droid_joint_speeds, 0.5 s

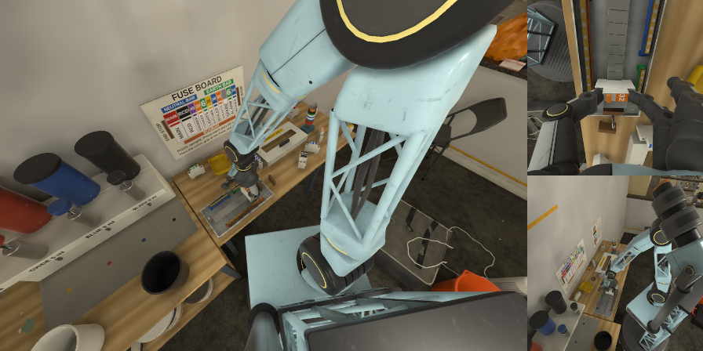R joints -20 10 13 142 -5 26 5, 394 213 82, 4 2 -100, 84 54 4, 37, tips 0 -30 175, 30 95 176, 0 30 178, -30 94 176. Torso joints 468. Camera 9 193 757, 55 -8 -83, -15 -99 0

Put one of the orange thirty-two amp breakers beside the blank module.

[-0.02, 0.08, -0.02, 0.01, -0.05, -0.09, 0.04, 0.86, 0.000, 0.000, 0.000, 0.000, 0.000, 0.000, 0.000, 0.000, 0.000, 0.000, 0.000, 0.000, -0.001]
